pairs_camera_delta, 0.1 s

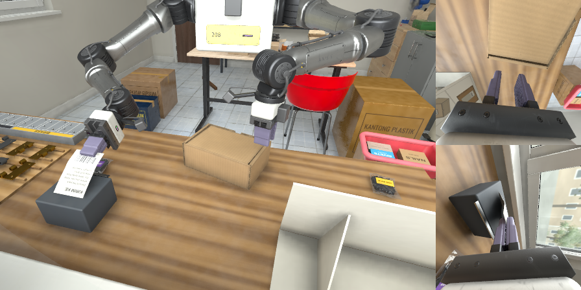R -310 19 621, -23 76 -61, -6 -64 -77, 0. L 119 -21 651, -2 85 52, 50 -44 74, 28. Base. Camera 480, 1 -84 -54

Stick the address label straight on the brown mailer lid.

R: position x=-1 y=-14 z=-17 grip=-1 | L: position x=+0 y=+0 z=+0 | base forward=+0 left=+0 turn_left=+0.0
